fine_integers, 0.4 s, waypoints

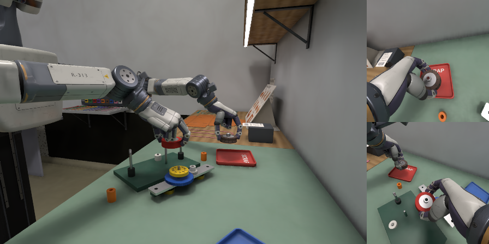R 625 -24 942, 3 42 -91, 100 -7 0, 57, tips 15 10 124, 24 82 125, 7 82 125, -11 42 56, -22 41 51. L 797 158 912, 10 -24 -97, -91 -42 1, 56, tips 15 -9 124, 24 -80 125, 6 -80 125, -10 -42 56, -22 -42 51. Base. Camera 781 -603 1121, -20 96 -20, 98 20 0
62540,-2414,94225,-20506,-19188,-4587,5670,1503,990,12423,2412,8153,12522,651,8166,12504,-1051,4246,5638,-2184,4103,5106,79750,15832,91181,25114,-16004,3277,5619,1478,-905,12416,2381,-8021,12529,588,-8028,12545,-983,-4214,5639,-2197,-4178,5141,0,0,0

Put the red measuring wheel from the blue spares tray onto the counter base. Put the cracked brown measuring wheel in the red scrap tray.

58975,2976,93625,-18713,-20707,-4144,4200,1618,2873,12221,2254,7203,12431,621,7194,12314,-985,4163,5742,-2104,4026,5145,81587,16824,86781,25564,-15395,3398,4173,1610,-2713,12226,2283,-7023,12413,590,-7103,12378,-995,-4189,5639,-2149,-4141,5171,-54,5,1
